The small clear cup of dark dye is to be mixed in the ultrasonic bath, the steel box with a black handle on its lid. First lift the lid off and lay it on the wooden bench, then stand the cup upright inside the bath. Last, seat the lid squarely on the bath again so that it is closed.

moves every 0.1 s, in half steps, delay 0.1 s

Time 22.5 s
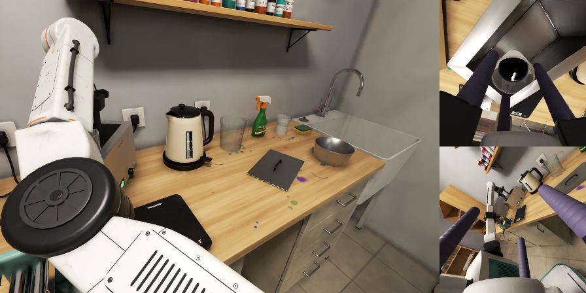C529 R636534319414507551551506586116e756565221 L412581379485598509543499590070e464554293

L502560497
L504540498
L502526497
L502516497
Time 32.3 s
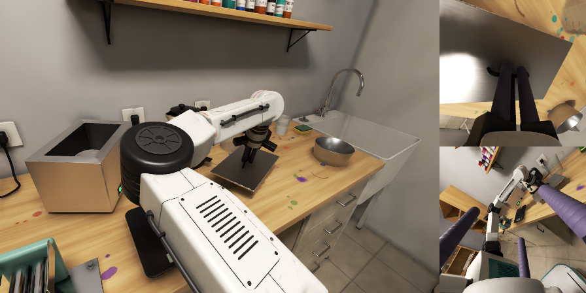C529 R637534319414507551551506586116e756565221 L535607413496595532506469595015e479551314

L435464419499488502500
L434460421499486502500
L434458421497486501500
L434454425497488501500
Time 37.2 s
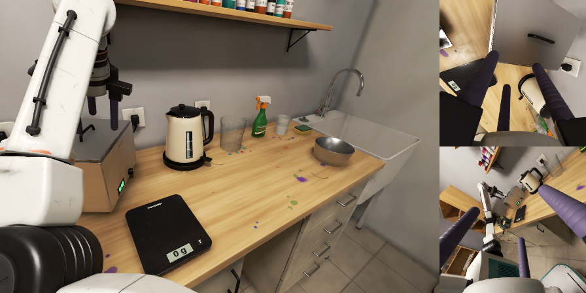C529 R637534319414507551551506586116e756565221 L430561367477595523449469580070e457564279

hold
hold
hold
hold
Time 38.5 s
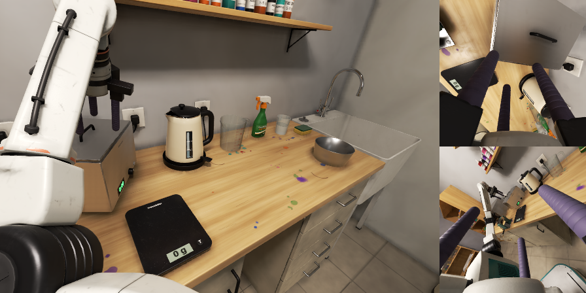C529 R637534319414507551551506586116e756565221 L431561367478595522449470580070e457563279

hold
hold
hold
hold
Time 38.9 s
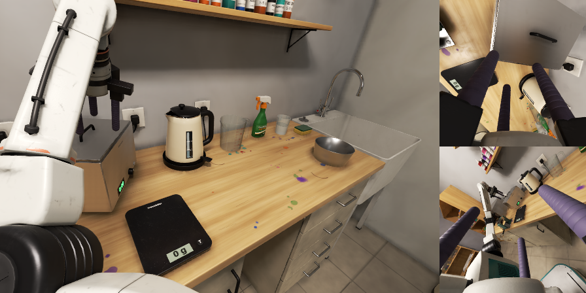C529 R637534319414507551551506586116e756565221 L431561367478595522449470580070e457563279

done
